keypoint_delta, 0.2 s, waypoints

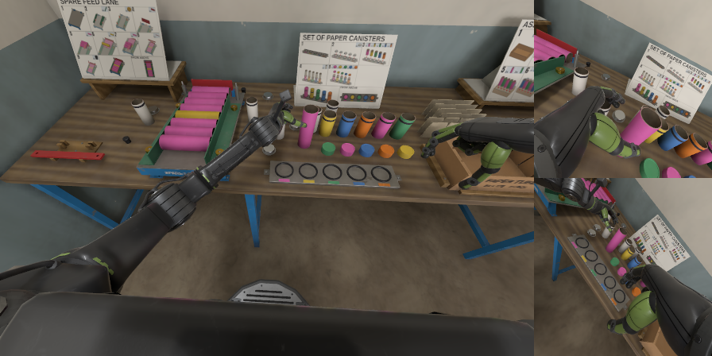R 365 315 248, 0 100 0, -37 0 93, 70, tips 15 4 124, 24 89 125, 6 90 125, -10 40 66, -21 39 59. L 101 445 575, 78 50 39, 45 0 -89, 83, tips 15 2 125, 24 -96 125, 7 -96 125, -10 -40 66, -21 -39 60. Base. Head 3 55. Camera 608, 0 82 57, 100 0 0

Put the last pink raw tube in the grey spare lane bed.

R500500500502500496499500504t500500500i500501500m500500500r500500500l500500500 L518511509495501509504501491t500496500i500507501m500505500r500500499l500500499 B500500500
